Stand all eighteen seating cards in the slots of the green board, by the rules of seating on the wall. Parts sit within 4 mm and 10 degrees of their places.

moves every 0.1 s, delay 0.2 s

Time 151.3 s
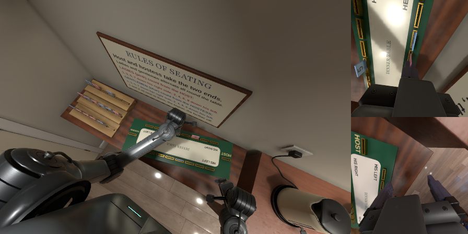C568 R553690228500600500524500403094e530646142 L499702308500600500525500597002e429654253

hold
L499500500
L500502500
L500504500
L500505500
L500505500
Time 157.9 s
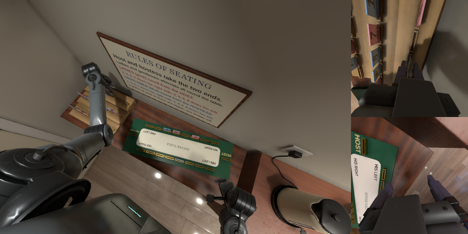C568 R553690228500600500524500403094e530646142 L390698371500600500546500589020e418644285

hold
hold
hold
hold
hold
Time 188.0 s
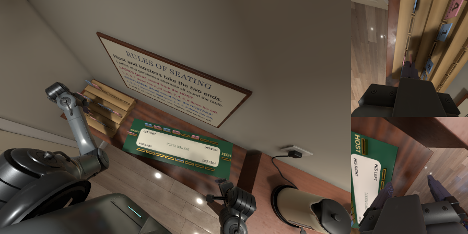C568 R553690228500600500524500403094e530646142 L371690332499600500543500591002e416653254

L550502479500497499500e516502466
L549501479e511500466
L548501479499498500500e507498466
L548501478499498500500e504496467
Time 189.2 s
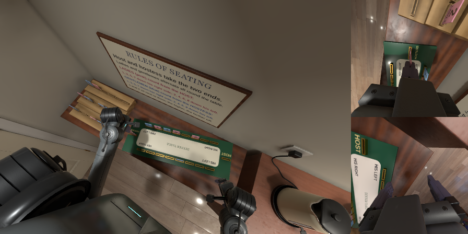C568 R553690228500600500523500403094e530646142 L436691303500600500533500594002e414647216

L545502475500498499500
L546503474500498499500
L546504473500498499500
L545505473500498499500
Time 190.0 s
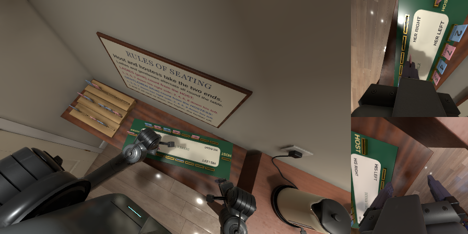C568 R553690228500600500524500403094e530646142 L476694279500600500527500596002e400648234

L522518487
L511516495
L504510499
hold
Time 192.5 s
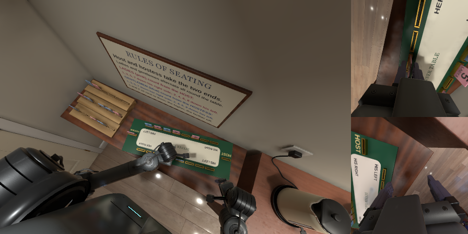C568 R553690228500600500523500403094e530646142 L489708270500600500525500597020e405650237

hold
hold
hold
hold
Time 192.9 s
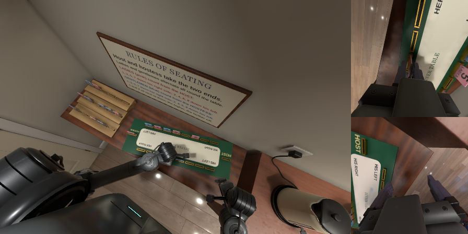C568 R553690228500600500523500403094e530646142 L489708270500600500525500597020e405650237

L500492500
L499482500
L497473503e497499502
L492470506e495498499
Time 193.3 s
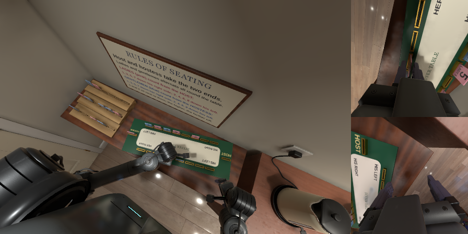C568 R553690228500600500524500403094e530646142 L489704270500600500525500597020e404650238

L479476514500501500500e490496491
L467485521500502500500e487494481
L459493525500502501500e490492473
L457498528500502501500
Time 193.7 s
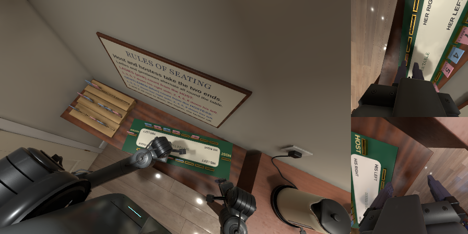C568 R553690228500600500523500403094e530646142 L480694276501600500527500596020e401649234

L456501529500502500500
L455502528501502500500
L454502528
L453501528501502501500
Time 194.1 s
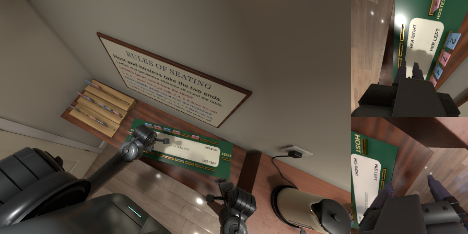C568 R553690228500600500523500403094e530646142 L461694288501600500529500596020e403646219

L454501528
L454501527500502501500
L454502527500502500500
L453502526500502500500
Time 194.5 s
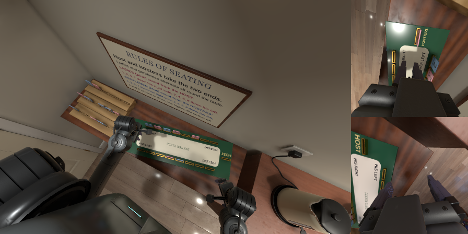C568 R553690228500600500523500403094e530646142 L440694300500600500532500595020e415647214

L453501526500502501500
L453501526501502501500
L453501526501502501500
L453502525500502501500
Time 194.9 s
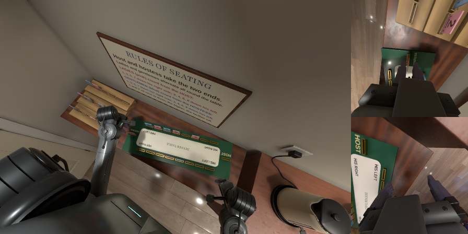C568 R553690228500600500524500403094e530646142 L419695311500600500535500594020e425651222

L452501525
L452501524500502500500
L452501523
L452501522500502501500
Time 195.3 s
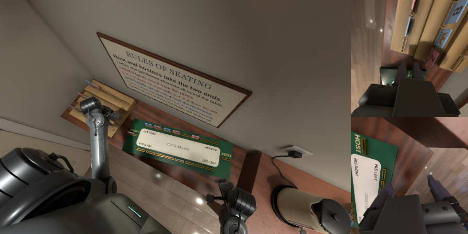C568 R553690228500600500523500403094e530646142 L398695321501600500537500593020e426654237

L452501522500502501500
L451500522501502500500
L451500521501502500500
L452501520500502501500
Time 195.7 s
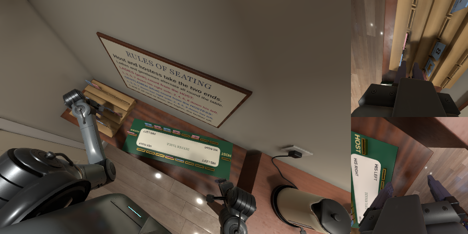C568 R553690228500600500523500403094e530646142 L377696331501600500540500592020e420653254

L451501520500502501500
L451500520
L450500519500502501500
L451500518
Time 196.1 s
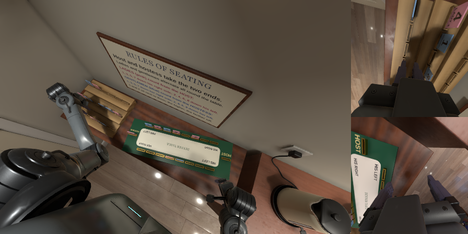C568 R553690228500600500523500403094e530646142 L355696340501600500543500590020e410649269

L453500517501502500500
L458501515
L469500511500501501500
L480500507
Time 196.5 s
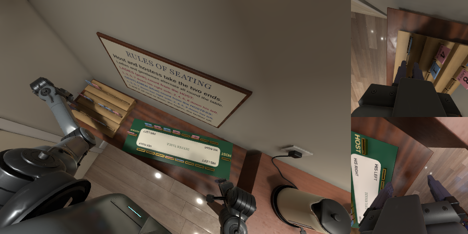C568 R553690228500600500523500403094e530646142 L335696347501600500545499589020e397639282

L491501503
hold
hold
L500500500
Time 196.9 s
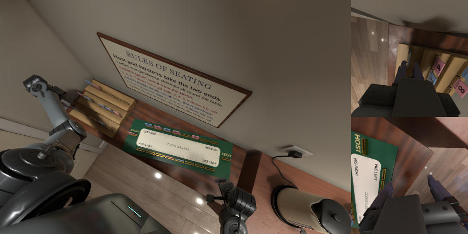C568 R553690228500600500523500403094e530646142 L329697349500600500546500589020e393635285

hold
L499505500
L500515500
L500521500
L500523500
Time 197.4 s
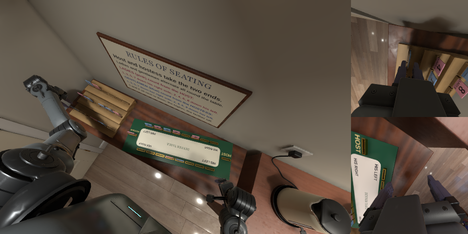C568 R553690228500600500524500403094e530646142 L329698349500600500546500589020e393635285

L500520500
L500513500
L500507500
hold
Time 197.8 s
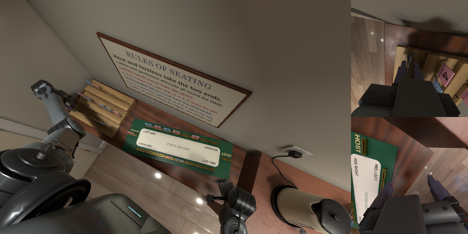C568 R553690228500600500524500403094e530646142 L329707349500600500546500589020e392633287

hold
L500500500500500500480
hold
hold
hold
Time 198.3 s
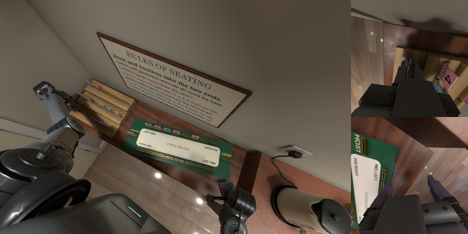C568 R553690228500600500523500403094e530646142 L329709349500600500546500589020e392633287

hold
hold
hold
hold
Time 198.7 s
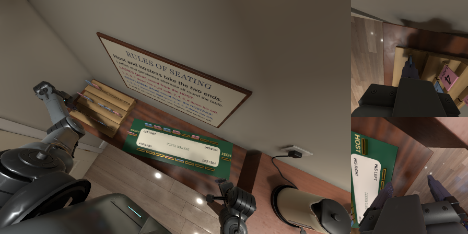C568 R553690228500600500524500403094e530646142 L329709349500600500546500589002e392633287

L500491500
L501482500
L505475498
L511471496
L525474491500499500500
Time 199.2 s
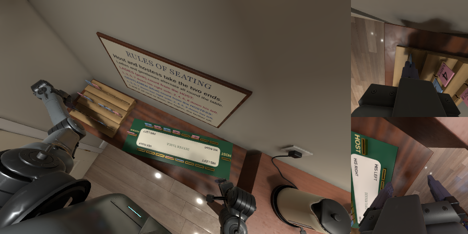C568 R553690228500600500523500403094e530646142 L329703349500600500545500589002e393635285

L539481486
L548488482500498499500
L549492481499498499500
L549495481499498499500
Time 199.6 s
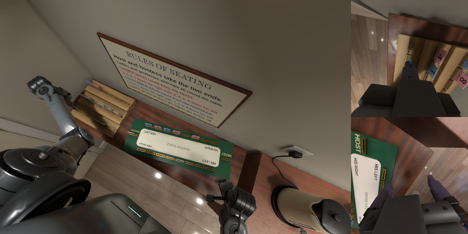C568 R553690228500600500524500403094e530646142 L342693344499600501544500590002e404645275

L550497480500498499500
L551499479500498500500
L550500478499498500500
L549501478499498499500e522508466
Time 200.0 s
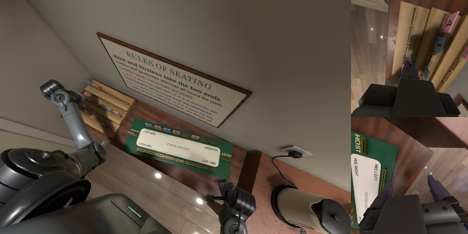C568 R553690228500600500524500403094e530646142 L364690336500600501542499591002e415652260

L548501478500498499500e522506466
L548501478500498500500e517503464
L548501477500498500500
L548501476500498499500
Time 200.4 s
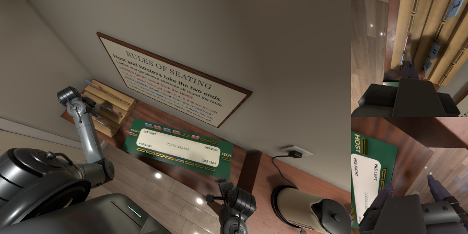C568 R553690228500600500523500403094e530646142 L386690326500600500539500592002e423654244

L548501476499498499500
L547501476499498499500
L546501475500498500500
L546501474500497500500
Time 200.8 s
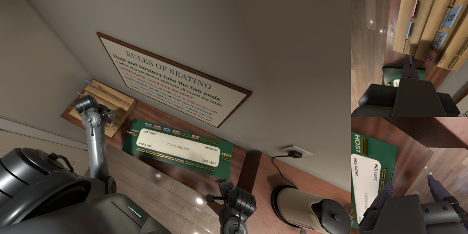C568 R553690228500600500523500403094e530646142 L407690316500600500536500593002e426652228

L546501474
L546501474500498499500
L545502474500498499500
L545502474500498499500
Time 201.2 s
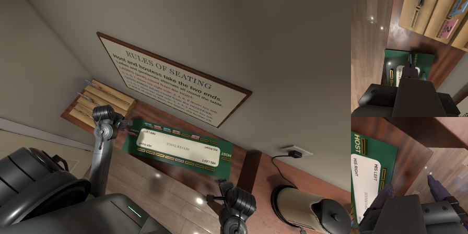C568 R553690228500600500523500403094e530646142 L427690305499600500533500595002e420648214

L545503473500498500500
L545504473500498500500
L544506472500498499500
L544508471
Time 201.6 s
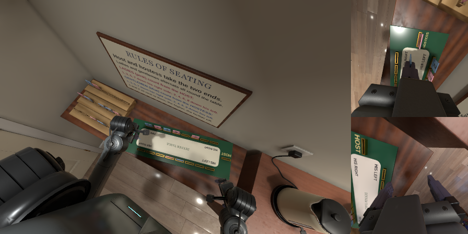C568 R553690228500600500523500403094e530646142 L447691292499600500529500596002e406644212

L543511471500498499500
L538514474
L533518478499499500500
L522519486
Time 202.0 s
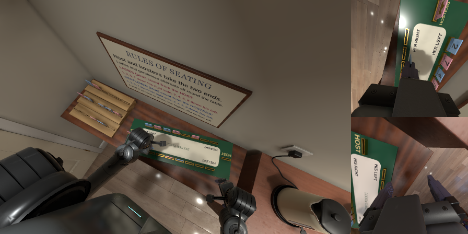C568 R553690228500600500523500403094e530646142 L466695280500600501526499597002e396644223

L511516494
L503509498
hold
hold
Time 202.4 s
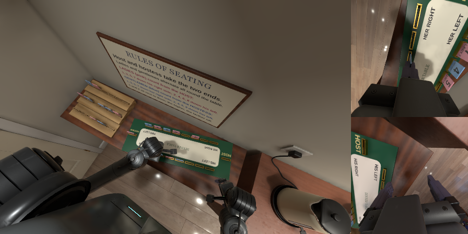C568 R553690228500600500524500403094e530646142 L475702274500600500526500597002e397646228

hold
L500502501
L500504500
L500505500
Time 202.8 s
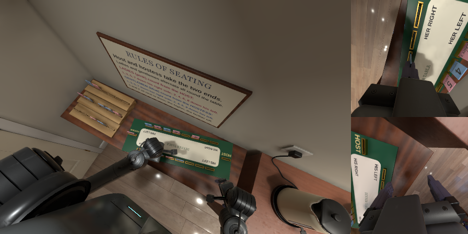C568 R553690228500600500523500403094e530646142 L475703274500600500526500597002e397646228

L500505500
L500505500
L499505500500499500500
L499505500
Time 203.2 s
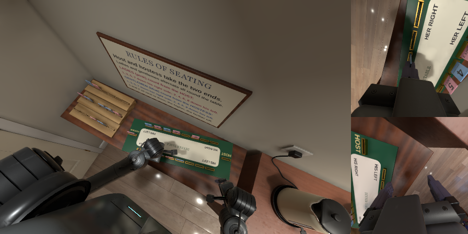C568 R553690228500600500523500403094e530646142 L475705274500600500526500597002e397646227

L500505500
L500506500
L500505501
L500504500
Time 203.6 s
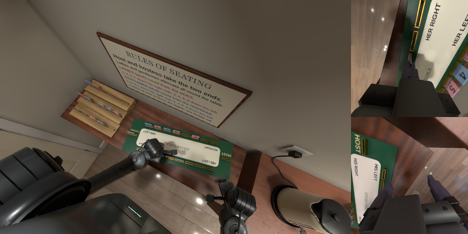C568 R553690228500600500523500403094e530646142 L475707274500600500525500597002e398646227

L500503500
L500502500501500500518
hold
hold
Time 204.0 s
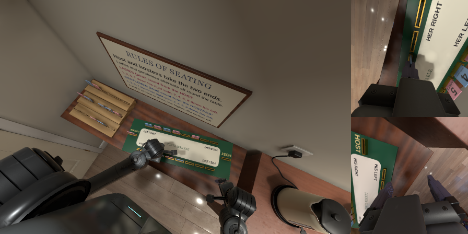C568 R553690228500600500524500403094e530646142 L475708274500600500525500597002e398646227

L500501501500500500500
hold
L500500500
hold
